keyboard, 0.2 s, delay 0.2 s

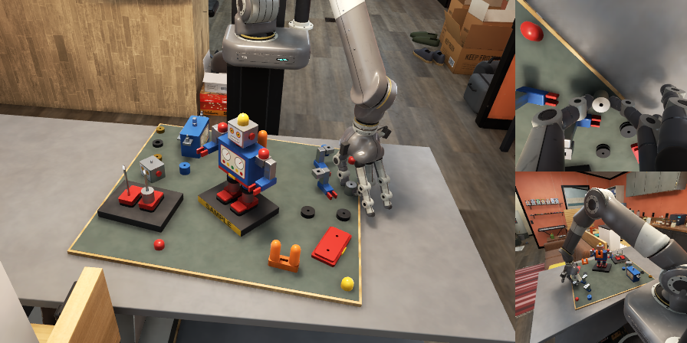R 290 710 893, 0 100 0, 52 0 -85, 24, tips 0 -25 175, 30 107 171, 0 23 178, -30 107 171. Base. Camera 752, 3 60 80, 100 -5 0

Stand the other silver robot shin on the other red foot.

> a8 r27 w2 x15 index 0 -2 1
